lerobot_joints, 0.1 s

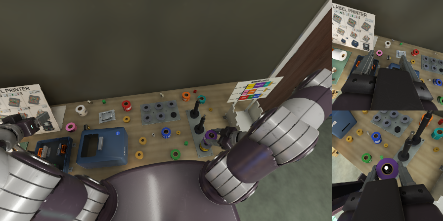R joints 61 33 40 118 -93 -41 -17, 279 -279 176, 48 49 -73, 71 -71 -1, 54. L joints 57 14 10 133 -70 -41 27, 385 431 377, 79 8 -61, 9 -100 0, 72. Torso joints 893. Base. Camera 9 -11 905, 53 -9 -85, -16 -99 0
{"right_j1.pos": 60.9, "right_j2.pos": 33.5, "right_j3.pos": 40.1, "right_j4.pos": 118.3, "right_j5.pos": -93.3, "right_j6.pos": -41.4, "right_j7.pos": -17.0, "right_grip.pos": 57, "left_j1.pos": 56.6, "left_j2.pos": 14.0, "left_j3.pos": 10.2, "left_j4.pos": 133.4, "left_j5.pos": -69.8, "left_j6.pos": -41.0, "left_j7.pos": 26.5, "left_grip.pos": 77, "t1.pos": 893.3, "forward.pos": 0.0, "left.pos": 0.0, "turn_left.pos": 0.0}

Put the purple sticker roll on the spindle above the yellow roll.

{"right_j1.pos": 60.3, "right_j2.pos": 37.6, "right_j3.pos": 43.4, "right_j4.pos": 113.2, "right_j5.pos": -88.8, "right_j6.pos": -40.6, "right_j7.pos": -21.2, "right_grip.pos": 52, "left_j1.pos": 56.6, "left_j2.pos": 13.9, "left_j3.pos": 10.3, "left_j4.pos": 133.5, "left_j5.pos": -69.7, "left_j6.pos": -41.0, "left_j7.pos": 26.5, "left_grip.pos": 77, "t1.pos": 893.3, "forward.pos": 0.0, "left.pos": 0.0, "turn_left.pos": 0.0}
